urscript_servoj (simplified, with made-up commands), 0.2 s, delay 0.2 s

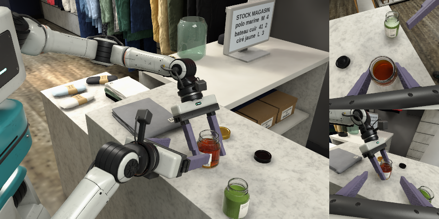R joints 39 19 -54 105 -138 48 1, 515 115 114, 45 77 -46, 86 -50 1, 104. L joints 53 48 -57 87 -98 60 -27, 585 202 33, 34 -47 -81, -81 -58 0, 70. Torso joints 389. Camera 524 -512 594, -8 86 -50, 100 9 0
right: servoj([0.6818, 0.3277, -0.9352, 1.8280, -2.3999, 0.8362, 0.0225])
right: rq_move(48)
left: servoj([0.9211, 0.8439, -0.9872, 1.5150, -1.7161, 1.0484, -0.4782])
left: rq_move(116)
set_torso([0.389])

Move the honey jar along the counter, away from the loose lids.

right: servoj([0.6293, 0.2726, -0.9384, 1.7607, -2.4951, 0.7645, 0.0466])
left: servoj([0.9175, 0.8439, -0.9883, 1.5166, -1.7203, 1.0434, -0.4748])
left: rq_move(137)
